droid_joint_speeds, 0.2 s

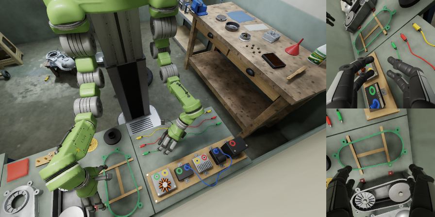R joints 13 23 52 44 118 155 116, 611 -301 160, 7 5 -100, 97 -23 6, 126, tips 18 -74 147, 18 74 147, -18 74 147, -18 -74 147. L joints -4 -17 77 49 75 -109 8, 547 4 118, 20 -65 -73, -73 40 -56, 30, tips 18 23 147, 18 -23 147, -18 -23 147, -18 23 147. Torso joints 691. Base. Camera 763 -110 830, -50 24 -83, 40 92 3

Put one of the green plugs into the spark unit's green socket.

[0.00, 0.00, -0.01, 0.00, 0.00, 0.00, 0.00, 0.00, 0.000, 0.000, 0.000, 0.000, 0.000, 0.000, 0.000, 0.000, 0.000, 0.000, 0.000, 0.000, 0.02, -0.03, -0.02, -0.32, 0.49, 0.16, 0.60, 0.76, 0.000, 0.000, 0.000, 0.000, 0.000, 0.000, 0.000, 0.000, 0.000, 0.000, 0.000, 0.000, 0.000, 0.000, 0.000, 0.00]
